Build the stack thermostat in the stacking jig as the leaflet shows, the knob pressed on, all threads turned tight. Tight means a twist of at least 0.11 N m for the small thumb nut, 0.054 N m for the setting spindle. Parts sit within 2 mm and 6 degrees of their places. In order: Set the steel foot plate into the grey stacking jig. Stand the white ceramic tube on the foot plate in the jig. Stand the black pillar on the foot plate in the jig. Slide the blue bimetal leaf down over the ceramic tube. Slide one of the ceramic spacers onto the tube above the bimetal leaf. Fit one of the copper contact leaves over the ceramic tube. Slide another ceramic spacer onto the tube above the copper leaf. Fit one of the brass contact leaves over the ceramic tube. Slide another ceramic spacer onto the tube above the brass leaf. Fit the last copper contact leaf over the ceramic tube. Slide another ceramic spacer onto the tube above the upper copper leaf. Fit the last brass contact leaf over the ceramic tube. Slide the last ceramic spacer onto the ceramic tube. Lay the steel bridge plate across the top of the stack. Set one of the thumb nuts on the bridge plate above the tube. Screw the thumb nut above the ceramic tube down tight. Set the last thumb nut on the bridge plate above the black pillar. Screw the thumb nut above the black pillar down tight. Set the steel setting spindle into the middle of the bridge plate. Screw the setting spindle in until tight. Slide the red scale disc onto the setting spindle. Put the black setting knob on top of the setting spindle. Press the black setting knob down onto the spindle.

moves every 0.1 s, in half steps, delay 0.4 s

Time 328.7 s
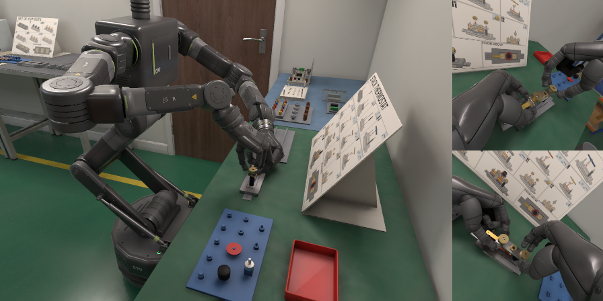C530 R517605407499600500600501496023t515528624i524566626m506566625r490540566l478539559e418552385 L522614421446547430421500561005t515468624i516439625m507456565r490458557l479459552e510582546

R499498502500510500500i500494500m500495500
R499498502500538500500t500502499i500498499m500499499
R496500502500566500500t501508498i499498499m500499499l501500499
R498498503500586500500t501511497i499497498m500498498r500500497l501500497
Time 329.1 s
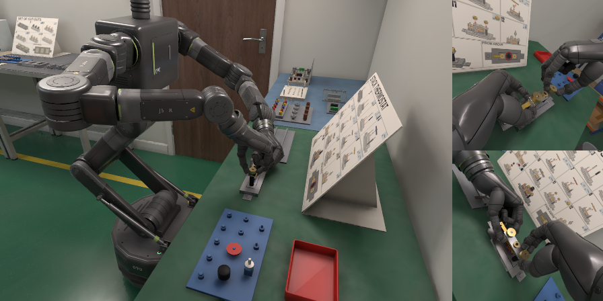C530 R517605407500600500597500524016t515530625i524560626m506561625r490540566l478539559e418551385 L522614421446547430421500561005t515468624i516439625m507456565r490458557l479459552e510582546

R499498502500596500500t502508498
R500498503500606500500i499495498m500496498r500500497l500500497
R500498503500612500500r500500497l500500498
R500498503498616499500l500500498
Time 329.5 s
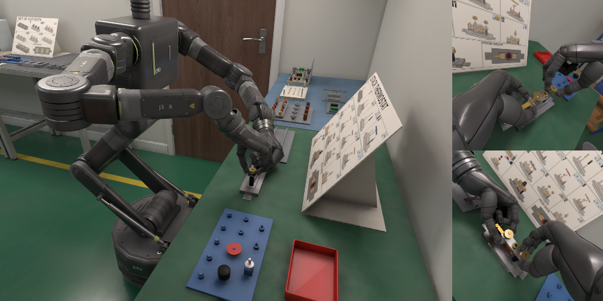C530 R517606407500600500600500496013t514531624i524558626m506560626r490540565l479539559e418551385 L522614421446547430421500561005t515468624i516439625m507456565r490458557l479459552e510582546

R500498503500618500500r500501497l501501498
R500496503499602502500t501504499i499497499m500498499r500500499l500500499e590516533
R499496504499562502500t500501500i500499500m500499500r500500501l500500501
R499494504499508502500t500499500i500501500m500501500
